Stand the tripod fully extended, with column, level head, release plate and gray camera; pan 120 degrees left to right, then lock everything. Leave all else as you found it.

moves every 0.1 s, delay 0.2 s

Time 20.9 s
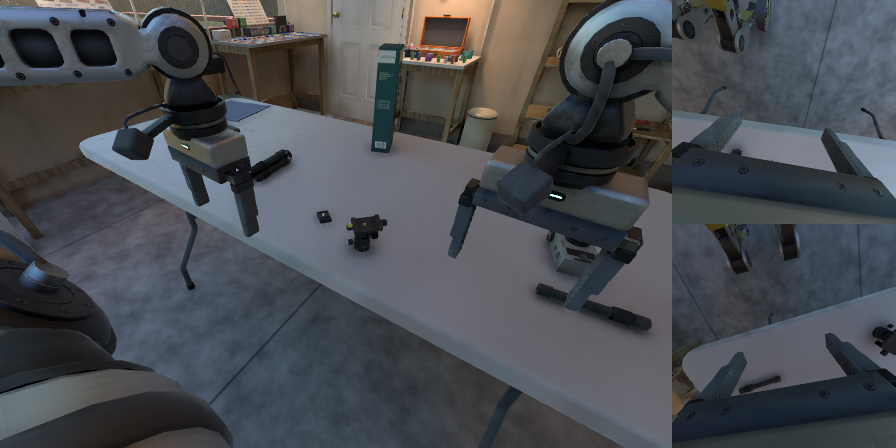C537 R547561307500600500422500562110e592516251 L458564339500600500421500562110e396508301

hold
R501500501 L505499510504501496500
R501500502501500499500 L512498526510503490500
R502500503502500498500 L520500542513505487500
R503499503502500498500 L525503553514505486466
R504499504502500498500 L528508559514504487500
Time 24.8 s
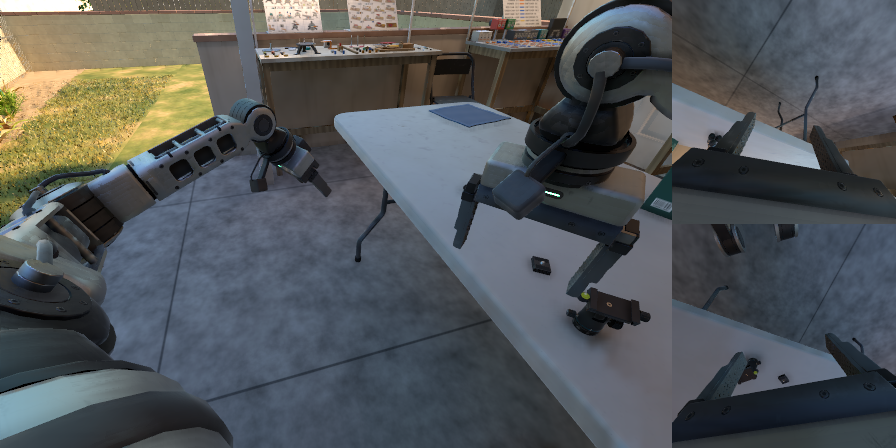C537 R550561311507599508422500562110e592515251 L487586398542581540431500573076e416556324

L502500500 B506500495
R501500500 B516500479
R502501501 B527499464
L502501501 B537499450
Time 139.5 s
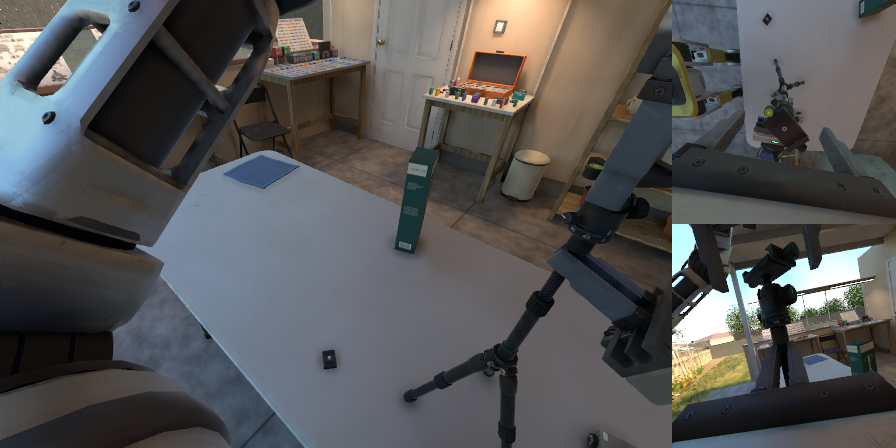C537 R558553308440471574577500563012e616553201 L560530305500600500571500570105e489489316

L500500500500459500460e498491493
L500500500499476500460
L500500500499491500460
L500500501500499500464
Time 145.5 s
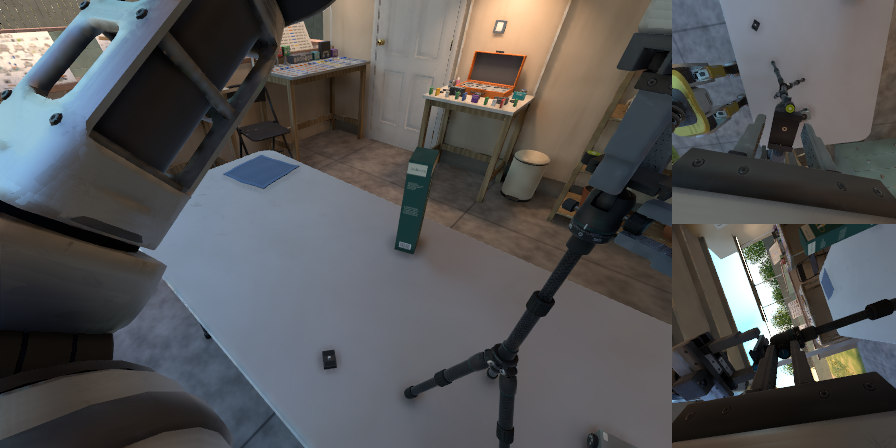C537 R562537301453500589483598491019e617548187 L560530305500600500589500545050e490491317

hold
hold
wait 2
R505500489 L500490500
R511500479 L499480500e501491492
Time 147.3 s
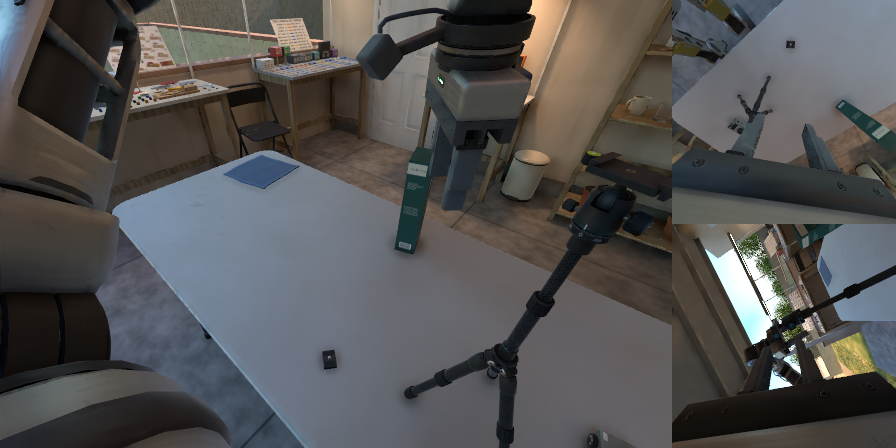C537 R575533280448498586478597489032e608551163 L528546324506599508495492600053e455490326

R505497494 L473553511495466498500
R505498495 L475554510494467498500e479530511
R505499496 L477555509494468499500e479540513
R505499496 L478556508494469500500e481541511
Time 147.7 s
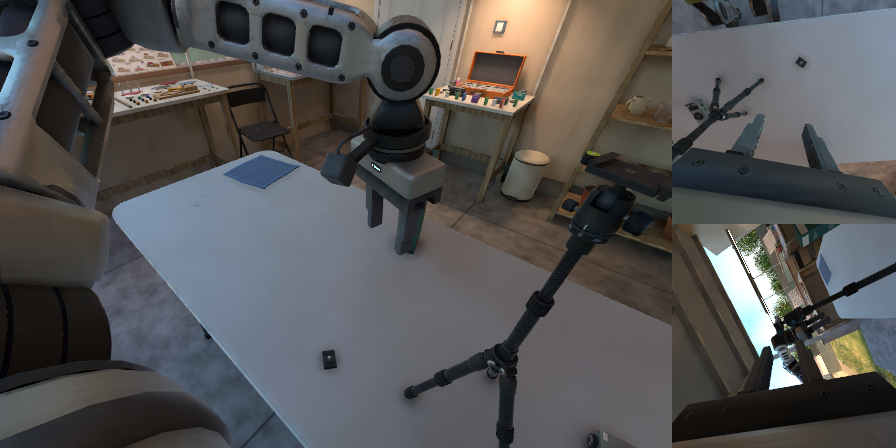C537 R577532277447498585478597489032e607549161 L516569329506600505446500584053e443499330

R504499496 L479557507493470501500e484540508
R504499496500501500500 L480557506493471501500e486538505
R504499497 L482557505493471502500e490536504
R504499497500501500500 L484557504492472503500e495529503
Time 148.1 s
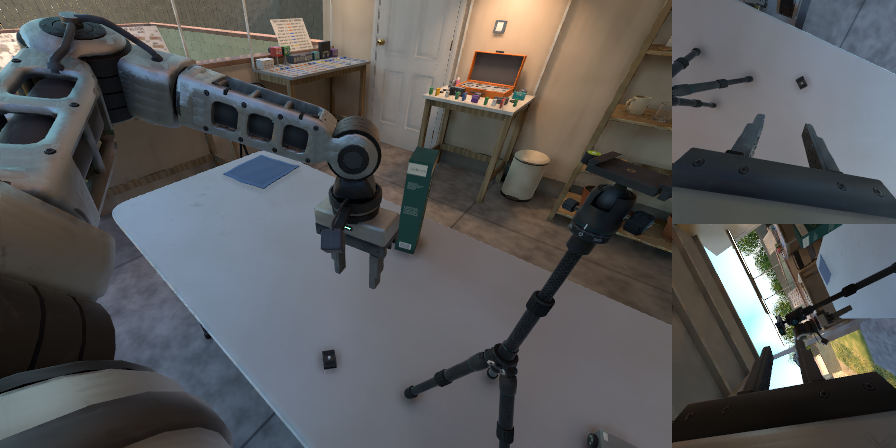C537 R579531276447498585478597489032e606548159 L506593332505600497414506551053e435515335

R504500497500502500500e498492496 L485558502492472503500e500529504
R504501498499502500500e498492495 L486559501492473504500e503530503
R503500498499502499500 L488558500492475504500
R503501498500503499500 L490556499493479504500
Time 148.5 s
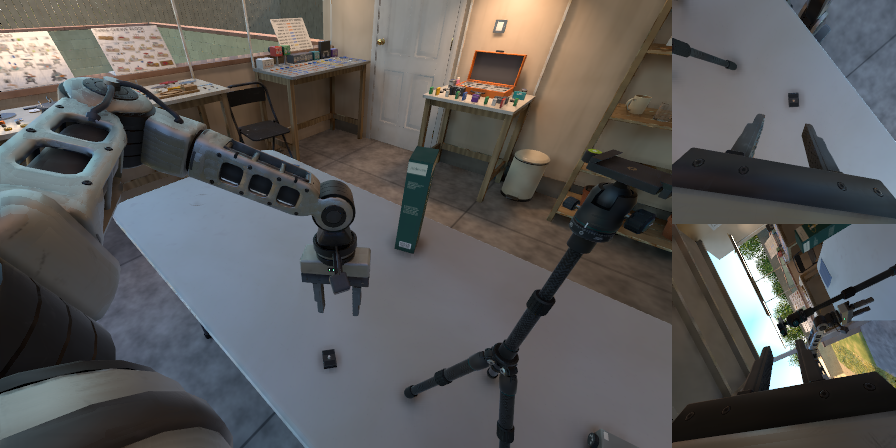C537 R581531274449499586478597489032e605546156 L499618334504599487401505510053e433530336

R503501499500503500500 L494546498496488502500
R502500499499503500500 L497535498499496501500
L499519499
hold
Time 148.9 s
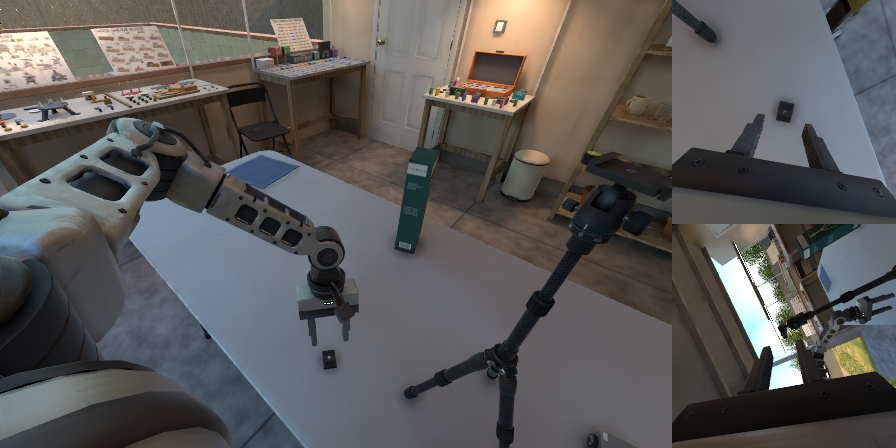C537 R582532274453500588478597489032e604545154 L496641333503598480401500484053e437541337

hold
R500500500
hold
hold
L499513497
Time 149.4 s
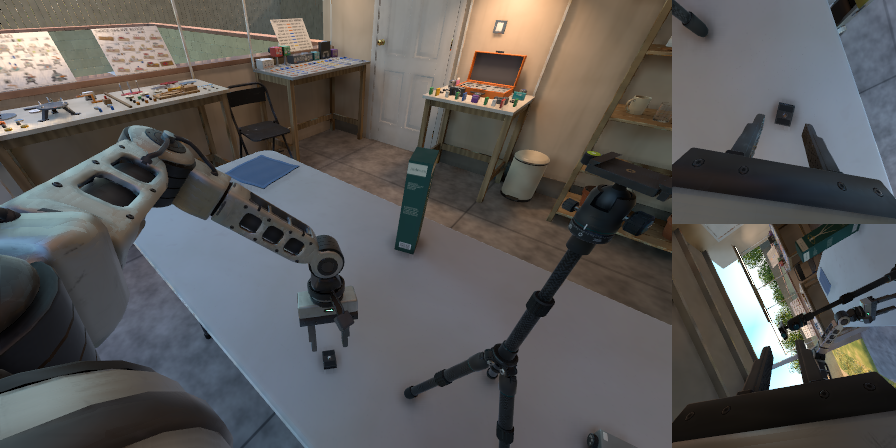C537 R582532274454500589479597488032e604545154 L496644333503598480401500484053e439543338

L499525494
L499528493500501500500
L501521495e506516498
L501512497
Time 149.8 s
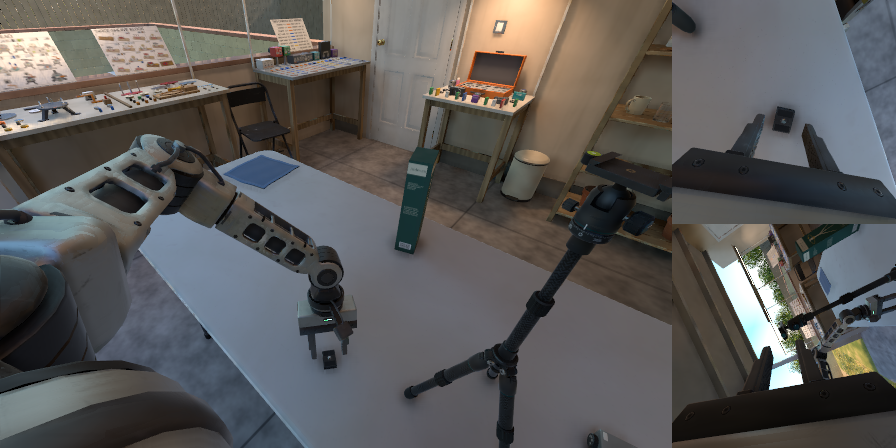C537 R582532274454500589479597488032e604545154 L495651331503598480401500485053e441546338

L500504499500500500467
hold
hold
hold
hold
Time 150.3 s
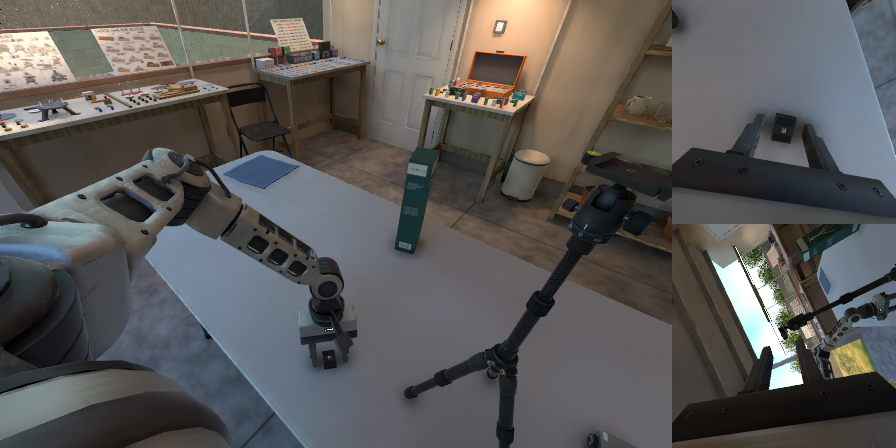C537 R582532274454500589479597488032e604545154 L496655330503598480401500485053e443551337

hold
L500498500
L499490500500500500492
R500500500501500499500 L500480500
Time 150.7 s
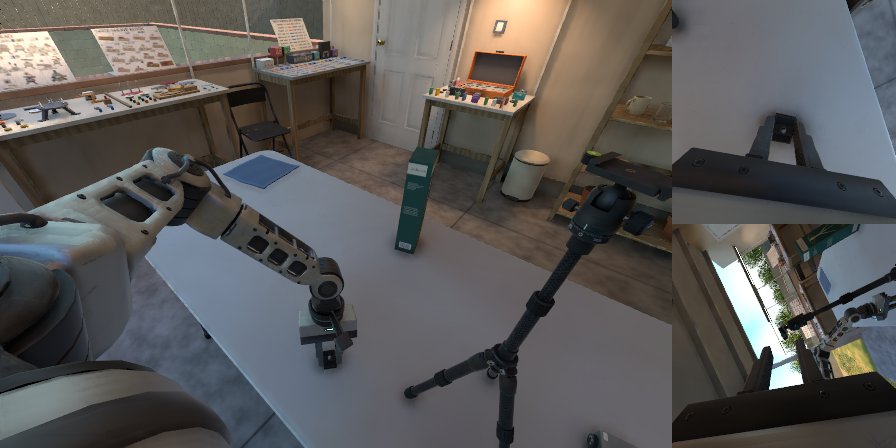C537 R582532274454500589479597488032e604545154 L496655330503598480401500485028e443551337

R500500500504500494500 L501477500
R500500500507500486500 L501477499500500500500
R499500501514500474500 L504470496
R497499503520499463500 L508459494
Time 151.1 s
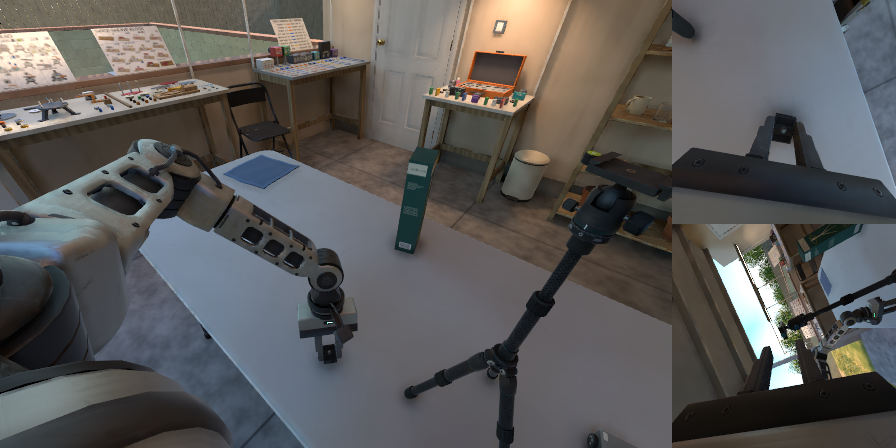C537 R582532274454500589482598491032e604546154 L496648330503598480401500485028e439547337

R496499504523499456500 L512452491500499500500e492479500
R496499504524500454500 L514449489500498500500e496476501
R495499505525500454500 L517447487500497500500
R495499506525500454500 L518446486500497500500
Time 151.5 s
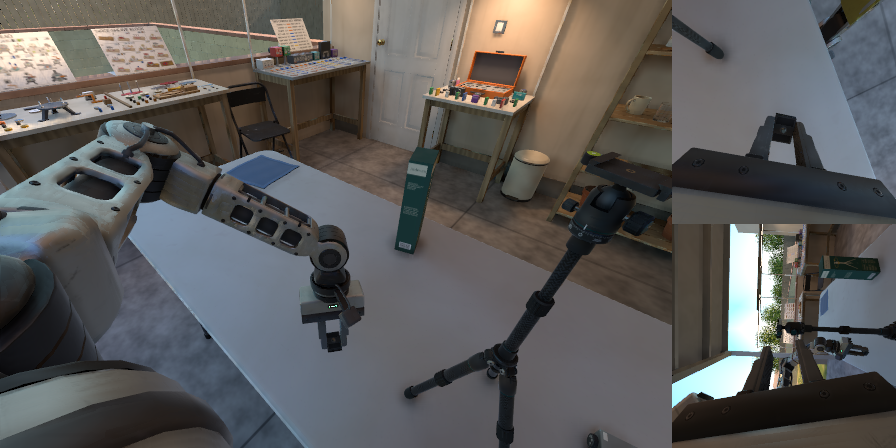C537 R581532275453500588532593517032e604552157 L499632328504598481401501484028e435540337

R495499506525500453500 L521445485499496500500
R494499506525500453500 L522445484499496500500
R494498506525500454500 L523445484500496500500e516476502
R494499507525500454493 L524445485500496500500
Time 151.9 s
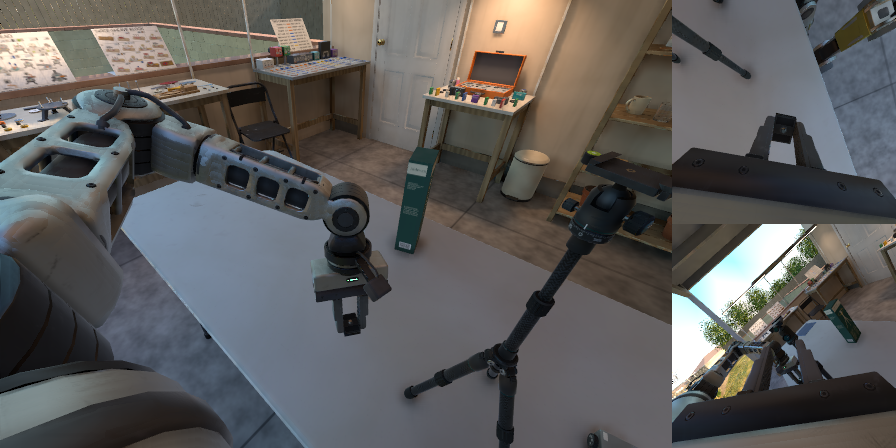C537 R579531277453500588581539543032e604562163 L507608322505598481402501479028e436531337

R494499507525500453500 L525444485499496500500
R493498507525500453500 L525445484499495500500
R493498507525500454500 L526446484500495500500
R493499508525500454500 L526446485500495500500e526471496
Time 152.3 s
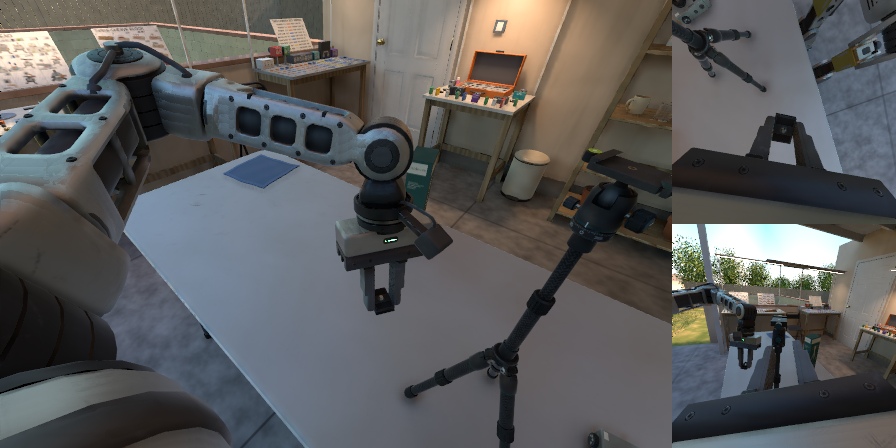C537 R576530280453500588582462544025e604571172 L517583315506598481404501473028e443520338

R493499508525500453500 L527447485500495500500e527470494
R493499508525500453500 L527448485500495500500e528471491
R493499508525500453500 L527449485499495500500e528473489
R493498509525500453500 L528450485499495500500
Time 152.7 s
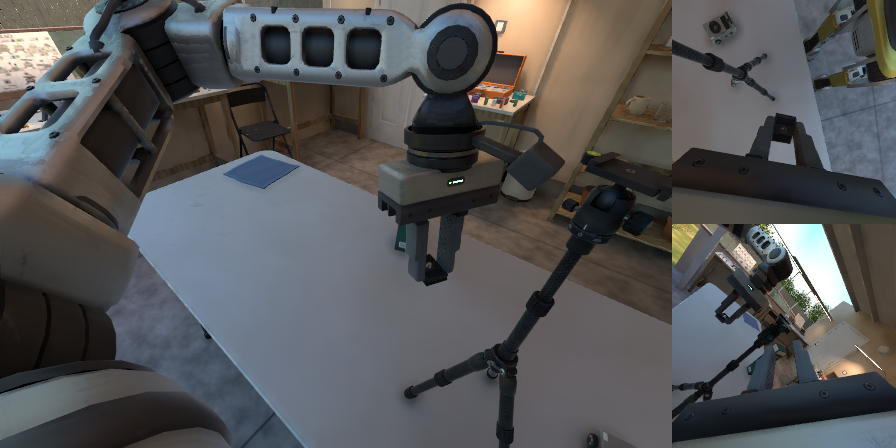C537 R573530283453500588533407518025e602577180 L528561309507598482406501466028e454509336

R492499509525501453500 L528452486500495499500
R493499509525501455500 L527455487500495499500
R493499509522500459500 L524462489500495500500
R494499510518500466500 L521470491500496500500
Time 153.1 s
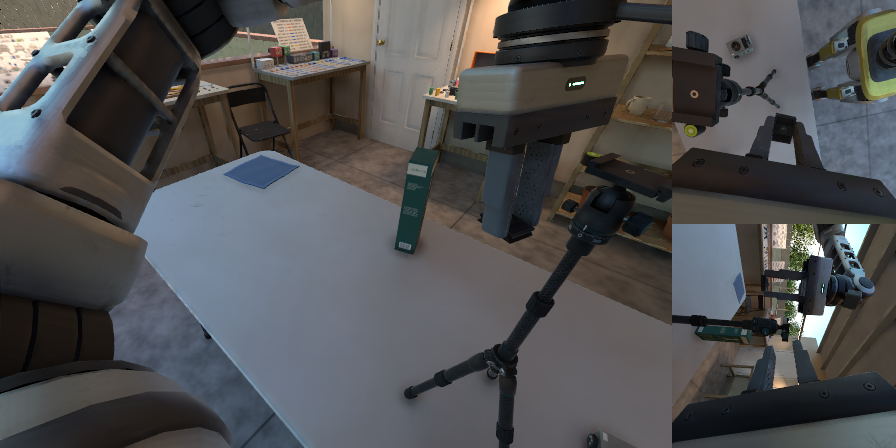C537 R570529287453500588465408481025e602580187 L540539302509598482409501459028e467498331

R495500509510501480500 L515481493
R495500506 L509491496
R496500503501500499500 L504498499
L502500500
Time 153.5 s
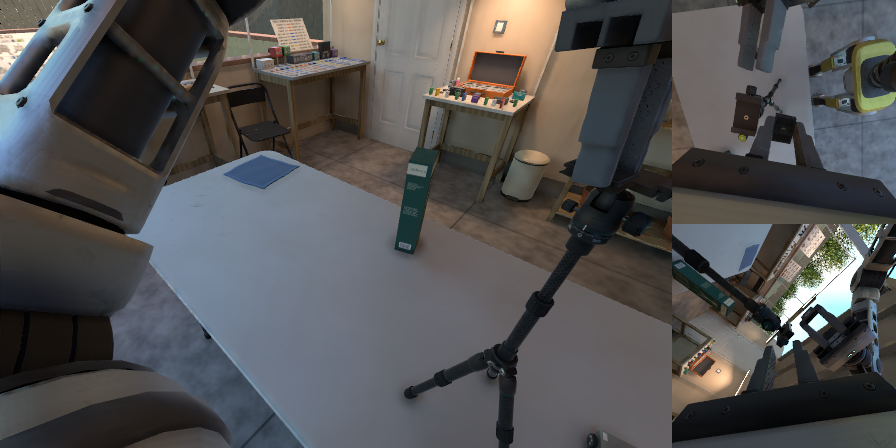C537 R567529291454500589428442462025e602580192 L549525298510598483411500454028e476492325

hold
hold
hold
L504503503
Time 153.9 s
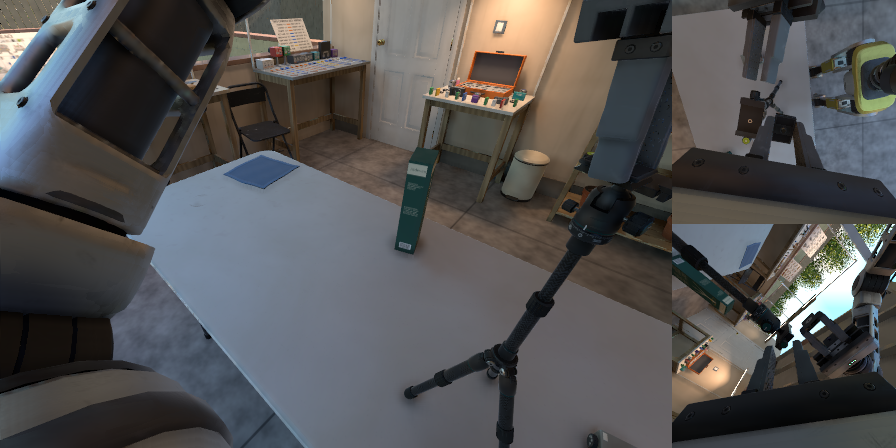C537 R566529292454499589427443461025e602580193 L550525298510598483411501454028e477491324

L509506506499500500500
L511507506e508502498
L511505506
L513501506
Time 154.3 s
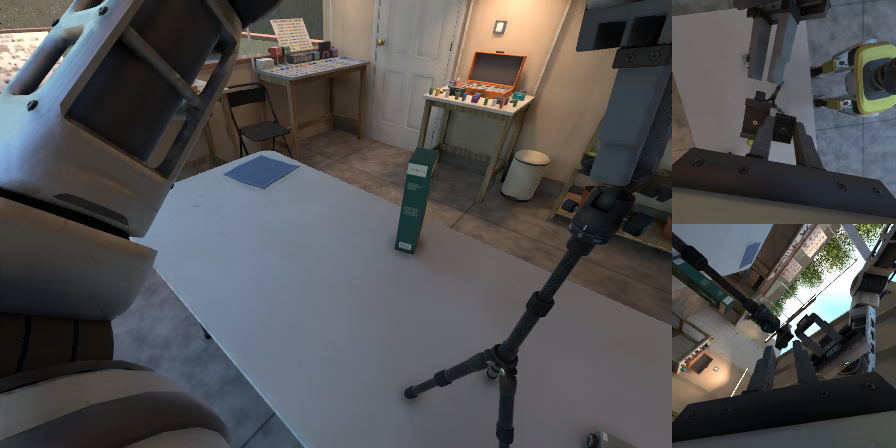C537 R566529292454499589427443462025e602580193 L552526299510598482411500454028e479492324

L515500508
L513501507500501500500
L509501506
L506501505
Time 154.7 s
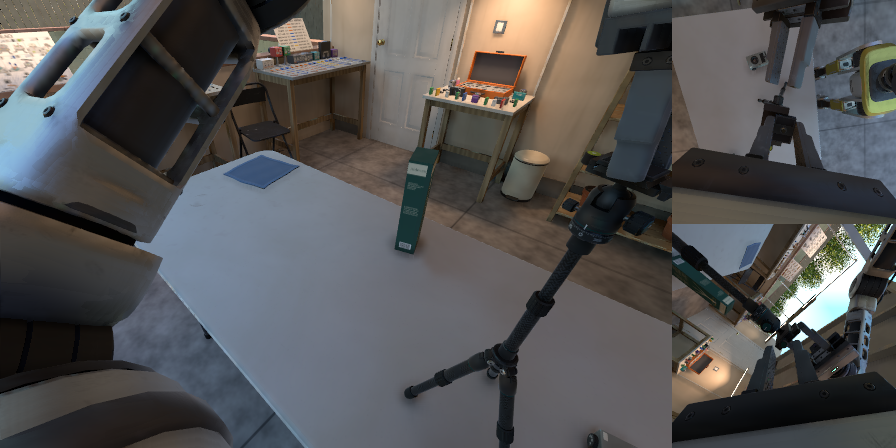C537 R566529292454499589427443462025e602580193 L558527302510598482411500454028e483493322

R500500501 L503501504
R498500507 L502501503
R495499512499500500500 L501501501
R494500513
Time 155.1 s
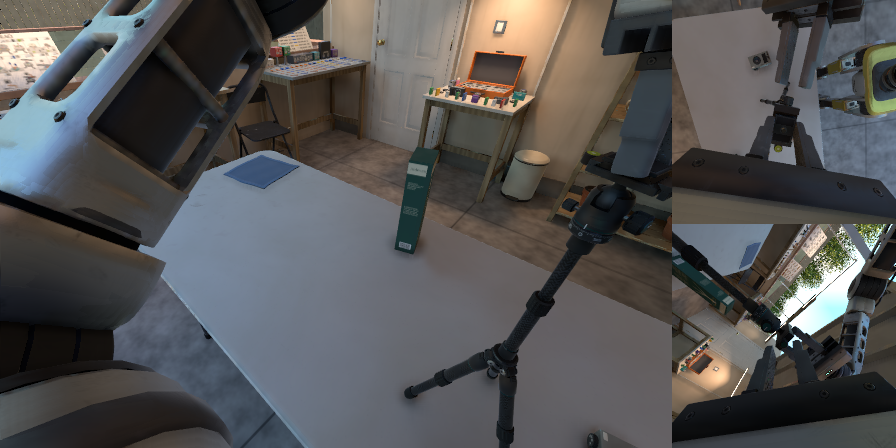C537 R566529293454499589427443462025e602580193 L560527304510598482411500455028e486494322

R495500511 L500501500
R497500506500501500500
R499500502500501500484 L500501500500500500517
hold
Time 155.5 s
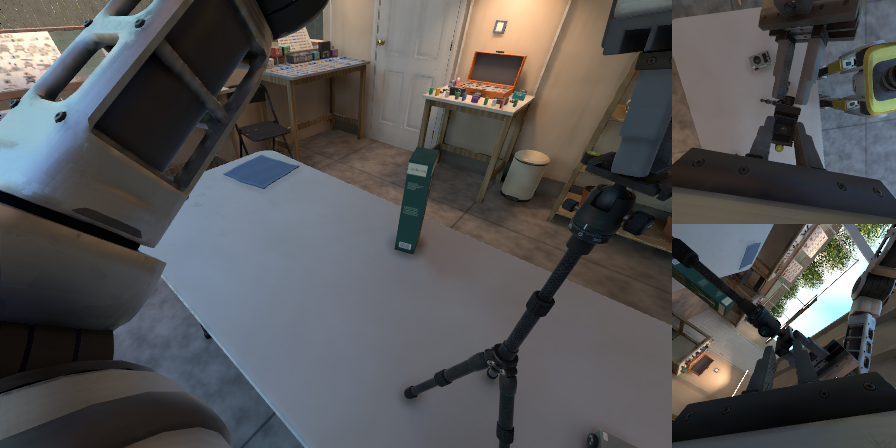C537 R564529298454500589427443462025e603580199 L560527304510598482411500455028e486494322

hold
R500500500
R500500500499500503500 L500500500
R500500500490500519500
R500500500481500536500
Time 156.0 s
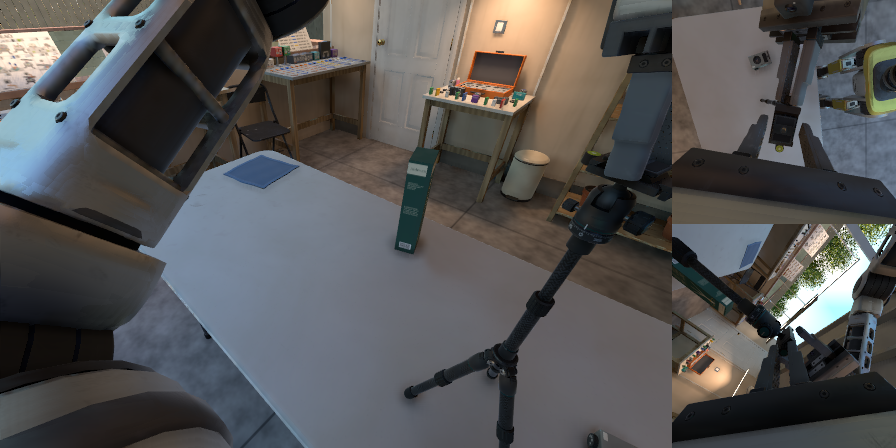C537 R564529298454500589427443463012e602580200 L560528304509598482411500455045e486494322

R500500500477500545500
R500500500477500546500
R500500501477500546500
R500500501476500546500
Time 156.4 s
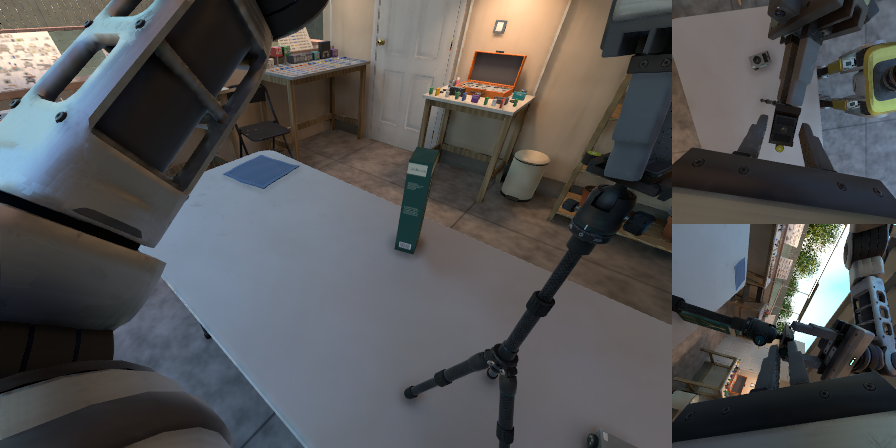C537 R564529298454500589460410480012e601582201 L560528304509598482411500455045e486494322

R500500500476500547500e491508508
R500500500476500547500
R500499500476500546500
R500499500477501546500
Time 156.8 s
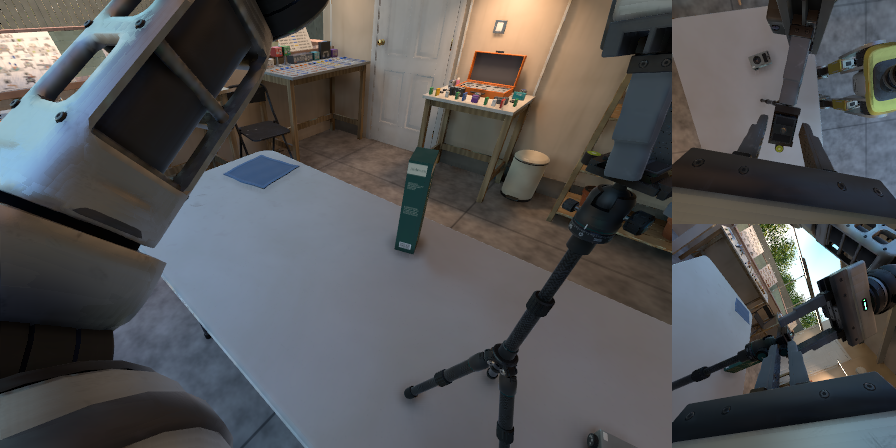C537 R564529298454500589527405515012e598585204 L560528304509598482411500455045e486494322

R500499500477501546500e489509509
R500499500477500547500
R500499501477500547500
R500499500476500546500
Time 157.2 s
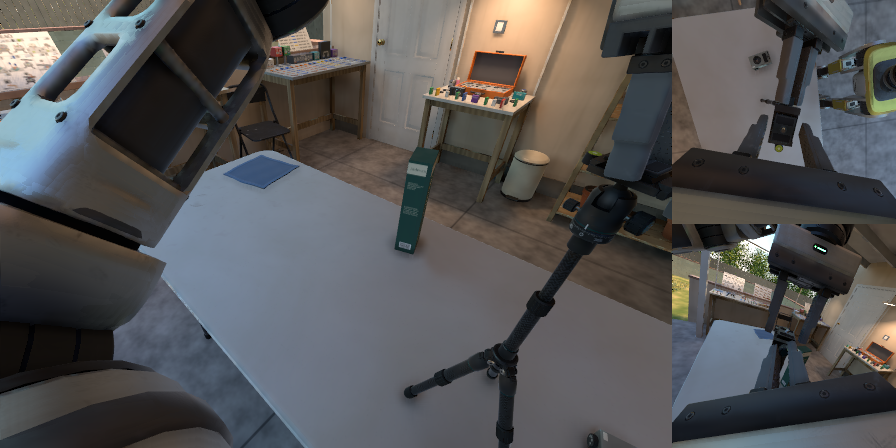C537 R564529298454501589579453541012e594588208 L560528304509598482411500455045e486494322

R500499500476500546500
R499499500477500546500e488507511
R500499500477501546500
R500499500476501547500
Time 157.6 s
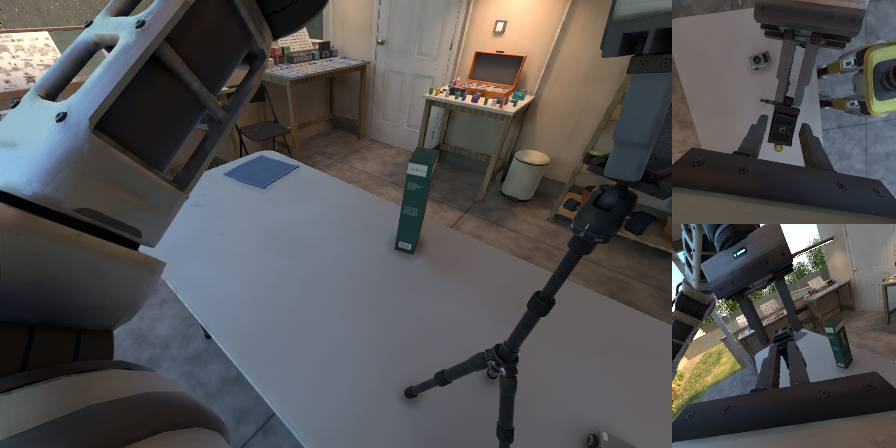C537 R564529298454501589585529544012e591590211 L560528304509598482411500455045e486494322

R500499500476500547500
R500500500477500546500e486505511
R499500500477500546500
R499500501476500546500
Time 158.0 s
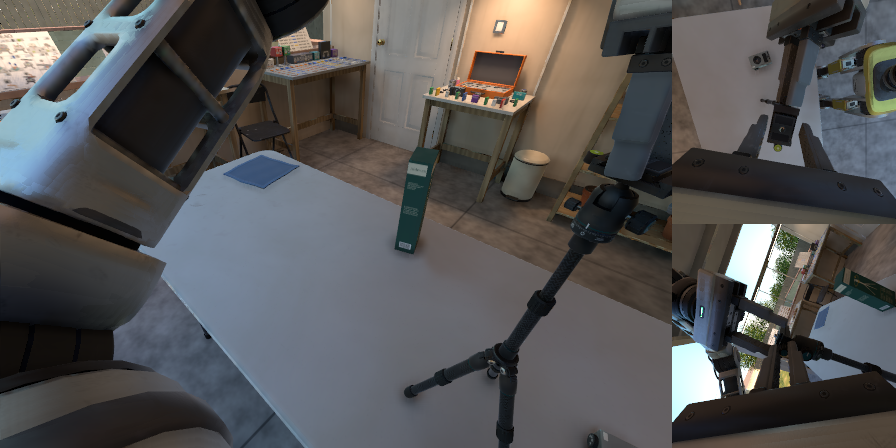C537 R564529298454500589543588522012e586592216 L560527304509598482411500455045e486494322

R500500501476500546500
R500500501476500546500
R500500500476500546500e485503514
R500500500476500546500
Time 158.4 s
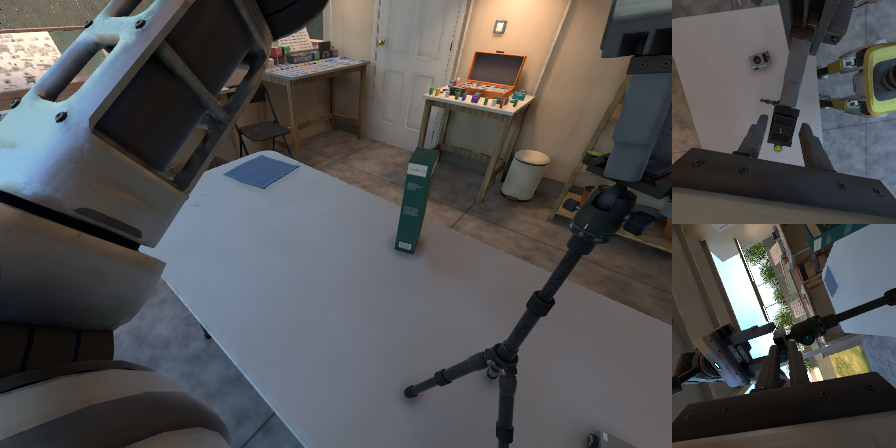C537 R564529298454500589476596488012e580594220 L560528304510598482411500455045e486494322

R500500501476500546500
R500500501476500545500
R500500500478500543500
R500500500481500537500e486500511
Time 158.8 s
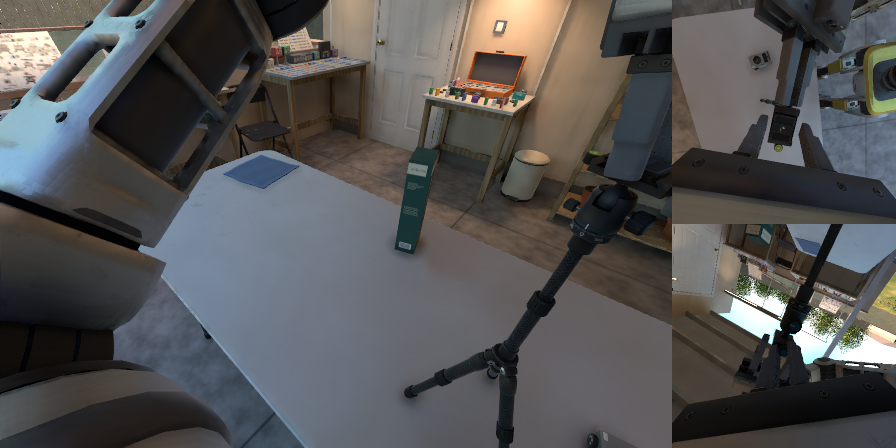C537 R564529298454500589423550460012e574595226 L560528304509598482411500455045e486494322

R500500501488500522500
R500500501496500508510
R501500500500500501509
hold
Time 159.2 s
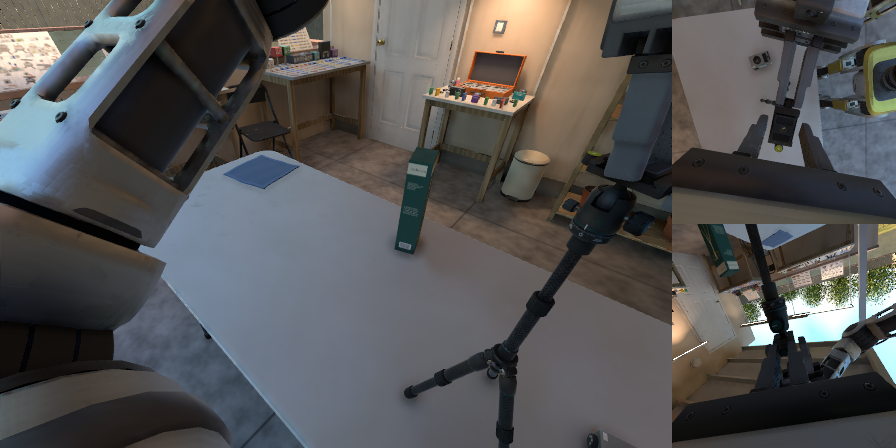C537 R563529298454500589411495454012e569595230 L560528304510598482411500455045e486494322

hold
R499500500501500497500
R500500500509500481500
R500500500519500464500
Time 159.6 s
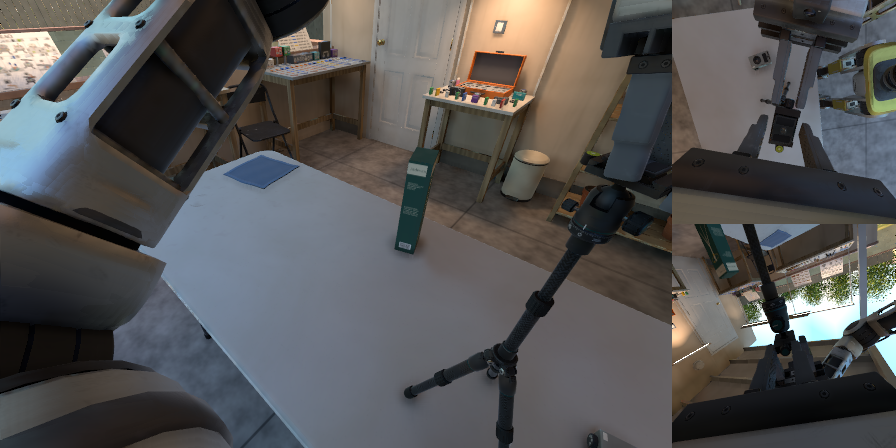C537 R564529298454500589411494454021e569595230 L560528304509598482411500455045e486494322

R500500500523500456500
R500500500523500455500
R500500500524500455500e512499489
R500500500524500454500
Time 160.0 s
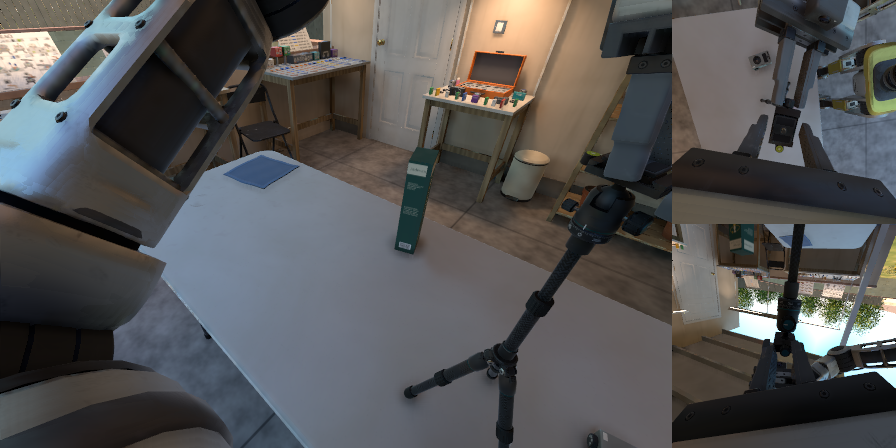C537 R564529299454500589420542458021e574595226 L560528304510598482411500455045e486494322

R500500500524500454500
R500500499524500455500
R500500499524500455500e510497490
R500500500523500454500
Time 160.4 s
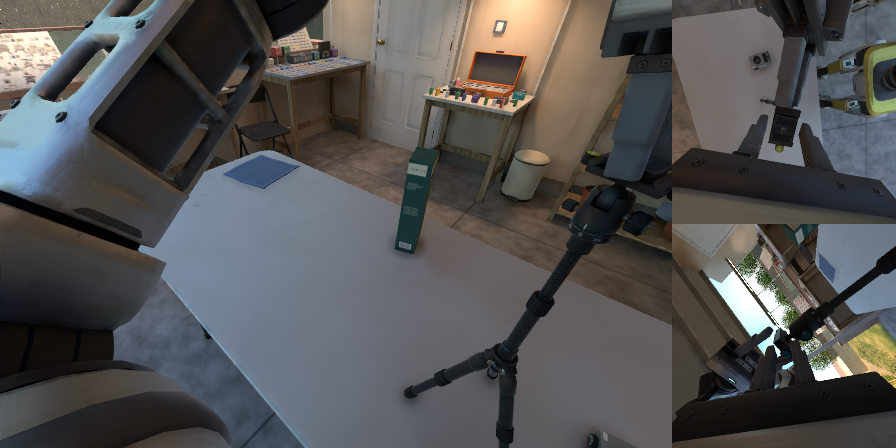C537 R564529299454500589468593483021e580594221 L560528304510598482411500455045e486494322

R500500500523500454500
R500500500524500455500
R500500500524500455500
R500500500524500455500
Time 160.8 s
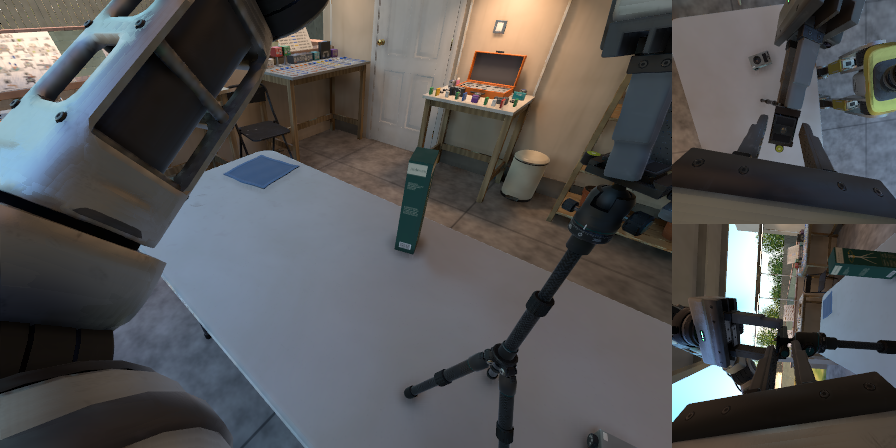C537 R564529298454501589535592517021e585592216 L560528304510598482411500455045e486494322

R500500500524500454500e508496492
R500500500523500454500
R500500500523500455500
R500500500523500456500
